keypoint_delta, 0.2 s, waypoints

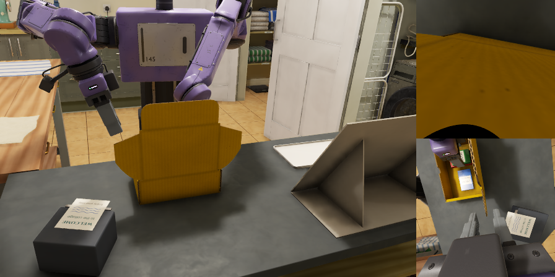R -200 297 699, 30 95 8, 31 -2 -95, 30. L -32 467 823, 0 100 0, -95 0 -30, 56. Base. Camera 521, 1 42 91, 100 -3 0

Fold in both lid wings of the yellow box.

R500500501 L507453502499500501500500498 B500500500
